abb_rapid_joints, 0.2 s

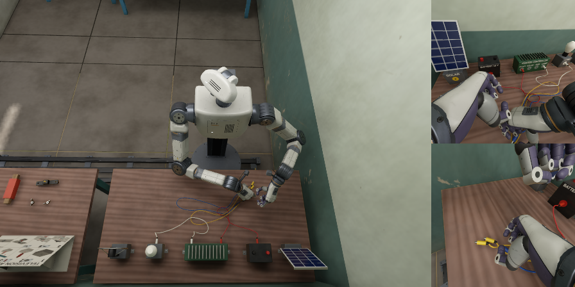R joints 33 4 -61 97 40 -71 34, 382 180 47, -39 25 -89, 72 69 -13, 11, tips 17 28 106, 18 66 108, 6 43 74, -10 40 66, -21 39 59. L joints 3 45 -2 130 57 -67 49, 463 195 179, 2 -62 -78, -100 -4 0, 11, tips 17 -29 106, 18 -65 108, 6 -43 74, -10 -40 66, -22 -39 60. Torso joints 723. Base. Camera 735 -82 1518, -41 4 -91, 1 100 4
T_ROB_R: MoveAbsJ [32.7,4.0,-60.9,97.2,39.8,-70.7,33.7], vmax, fine, tool0;
T_ROB_R: g_MoveTo 11.5;
T_ROB_R: Set_thumb [17.2,28.0,106.5];
T_ROB_R: Set_index [17.7,65.6,107.6];
T_ROB_R: Set_middle [6.4,43.2,74.2];
T_ROB_R: Set_ring [-9.7,40.3,65.9];
T_ROB_R: Set_little [-21.5,38.9,59.4];
T_ROB_L: MoveAbsJ [2.7,45.4,-2.4,129.9,57.3,-66.5,48.5], vmax, fine, tool0;
T_ROB_L: g_MoveTo 10.9;
T_ROB_L: Set_thumb [17.1,-28.6,106.3];
T_ROB_L: Set_index [17.7,-65.4,108.0];
T_ROB_L: Set_middle [6.3,-43.5,74.5];
T_ROB_L: Set_ring [-9.9,-40.2,66.0];
T_ROB_L: Set_little [-21.6,-39.2,59.7];
Set_torso [722.5];
Set_base [0.0,0.0,0.0];

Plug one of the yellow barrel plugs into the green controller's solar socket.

T_ROB_R: MoveAbsJ [32.4,3.9,-61.0,97.0,39.5,-70.3,33.7], vmax, fine, tool0;
T_ROB_R: g_MoveTo 11.7;
T_ROB_R: Set_thumb [17.0,27.9,106.5];
T_ROB_R: Set_index [17.8,66.3,107.8];
T_ROB_R: Set_middle [6.4,43.3,74.3];
T_ROB_R: Set_ring [-9.7,40.6,65.5];
T_ROB_R: Set_little [-20.6,39.0,58.7];
T_ROB_L: g_MoveTo 11.0;
T_ROB_L: Set_thumb [17.0,-27.9,106.3];
T_ROB_L: Set_index [17.4,-65.5,107.6];
T_ROB_L: Set_middle [6.3,-43.5,74.1];
T_ROB_L: Set_ring [-10.2,-40.3,66.2];
T_ROB_L: Set_little [-20.9,-39.2,59.5];
